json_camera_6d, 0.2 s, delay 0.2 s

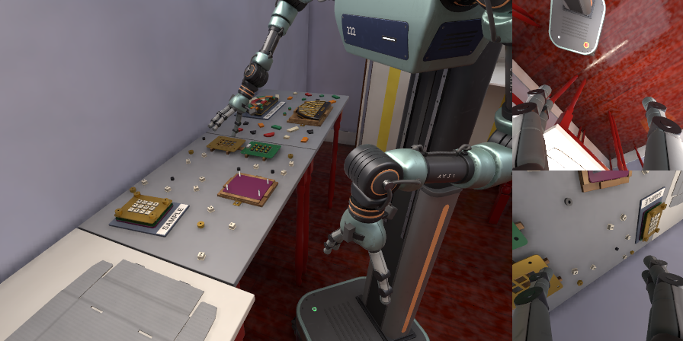R -121 -155 1165, -52 84 18, -44 -8 -89, 126, tips 0 -75 146, 12 74 147, -12 74 147. L 202 200 616, 6 85 52, 48 44 -76, 126, tips 0 75 145, 12 -74 147, -12 -74 147. Base. Camera 621, -6 -85 -53
{"right": {"position": [-0.121, -0.155, 1.165], "rotation": [0.730, 0.544, -0.414, -0.444, -0.083, -0.892], "gripper": 0.126, "thumb": [0.000, -0.075, 0.146], "index": [0.012, 0.074, 0.147], "middle": [-0.012, 0.074, 0.147]}, "left": {"position": [0.202, 0.200, 0.616], "rotation": [0.878, -0.295, 0.378, 0.475, 0.438, -0.763], "gripper": 0.126, "thumb": [0.000, 0.075, 0.145], "index": [0.012, -0.074, 0.147], "middle": [-0.012, -0.074, 0.147]}, "base": [0.000, 0.000, 0.000]}

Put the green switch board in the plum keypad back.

{"right": {"position": [-0.120, -0.166, 1.204], "rotation": [0.657, 0.631, -0.413, -0.541, 0.014, -0.841], "gripper": 0.126, "thumb": [0.000, -0.075, 0.146], "index": [0.012, 0.074, 0.147], "middle": [-0.012, 0.074, 0.147]}, "left": {"position": [0.202, 0.200, 0.616], "rotation": [0.878, -0.295, 0.378, 0.475, 0.439, -0.763], "gripper": 0.126, "thumb": [0.000, 0.075, 0.145], "index": [0.012, -0.074, 0.147], "middle": [-0.012, -0.074, 0.147]}, "base": [0.000, 0.000, 0.000]}
